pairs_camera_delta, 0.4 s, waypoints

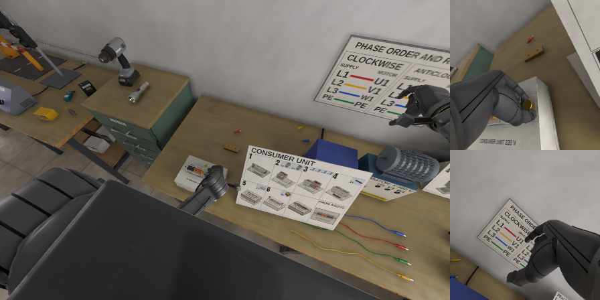R 453 -107 433, 17 10 98, 33 -94 4, 42, tips 13 2 104, 13 77 105, 5 37 63, -8 34 56, -18 33 50. L -24 127 741, 0 53 85, 5 85 -53, 10, tips 12 -23 104, 12 -56 105, 5 -37 62, -8 -33 56, -17 -33 50. Base. Head 22 58. Camera 1553, 0 -53 -85

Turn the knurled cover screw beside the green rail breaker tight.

R: rotation rx=+0.0 ry=+0.1 rz=-0.1 grip=-1 thumb thumb_x=+0 thumb_y=+1 thumb_z=+0 middle middle_x=+0 middle_y=+0 middle_z=+0 ring ring_x=+0 ring_y=+0 ring_z=+0 little little_x=+0 little_y=+0 little_z=+0 | L: position x=+0 y=+0 z=+0 rotation rx=+0.0 ry=+0.0 rz=+0.1 grip=-10 thumb thumb_x=+4 thumb_y=-29 thumb_z=-12 index index_x=+5 index_y=+28 index_z=-12 middle middle_x=+0 middle_y=+0 middle_z=-3 ring ring_x=+0 ring_y=+0 ring_z=-3 little little_x=+0 little_y=+0 little_z=-2 | base forward=+0 left=+0 turn_left=+0.0 | head pan=-0.1 tilt=+0.0
